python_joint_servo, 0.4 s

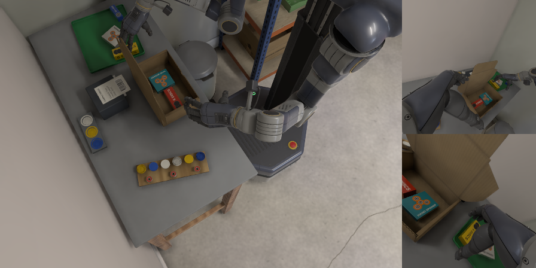R joints 18 11 25 99 27 -85 -52, 434 -368 896, 3 2 -100, 98 21 4, 92, tips 15 -7 125, 21 100 126, 4 100 125, -12 100 121, -28 99 105. L joints 0 15 12 119 57 -100 16, 399 60 1096, -21 -75 -62, -95 31 -4, 96, tips 15 12 123, 21 -106 124, 4 -106 125, -13 -107 122, -28 -104 102. Torso joints 664. Base. Camera 657 458 2026, -18 -31 -93, -85 53 -1
right.servo_j([0.319, 0.185, 0.433, 1.721, 0.479, -1.484, -0.914])
right.gripper.move(0.092)
right.move_thumb(0.015, -0.007, 0.125)
right.move_index(0.021, 0.100, 0.126)
right.move_middle(0.004, 0.100, 0.125)
right.move_ring(-0.012, 0.100, 0.121)
right.move_little(-0.028, 0.099, 0.105)
left.servo_j([0.007, 0.255, 0.205, 2.072, 0.997, -1.749, 0.275])
left.gripper.move(0.096)
left.move_thumb(0.015, 0.012, 0.123)
left.move_index(0.021, -0.106, 0.124)
left.move_middle(0.004, -0.106, 0.125)
left.move_ring(-0.013, -0.107, 0.122)
left.move_little(-0.028, -0.104, 0.102)
torso.move(0.664)
base.move(0.000, 0.000, 0.000)

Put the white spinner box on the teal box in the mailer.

right.servo_j([0.512, 0.495, 0.452, 1.295, 0.402, -1.506, -1.199])
right.gripper.move(0.091)
right.move_middle(0.004, 0.100, 0.126)
right.move_ring(-0.012, 0.101, 0.121)
right.move_little(-0.028, 0.101, 0.104)
left.servo_j([0.007, 0.254, 0.205, 2.073, 0.997, -1.749, 0.275])
